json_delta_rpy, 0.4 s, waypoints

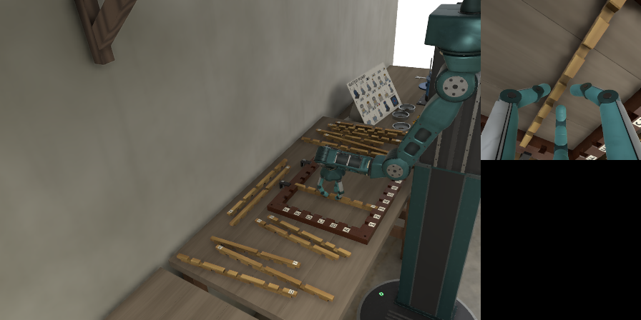R 34 -396 40, -4 0 -100, 100 0 -4, 38, tips 0 -29 153, 23 13 152, -23 13 152. Base. Camera 1277 169 1072, -65 -55 -52, -58 81 -12

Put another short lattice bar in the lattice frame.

{"arm": {"position": {"x": -46.0, "y": -26.5, "z": 53.3}, "rotation": {"roll": 0.1, "pitch": 0.0, "yaw": 0.0}, "grip": 0.24, "thumb": {"thumb_x": 0.0, "thumb_y": 2.6, "thumb_z": -0.1}, "index": {"index_x": 0.1, "index_y": 0.0, "index_z": 1.1}, "middle": {"middle_x": -0.1, "middle_y": 0.0, "middle_z": 1.1}}}
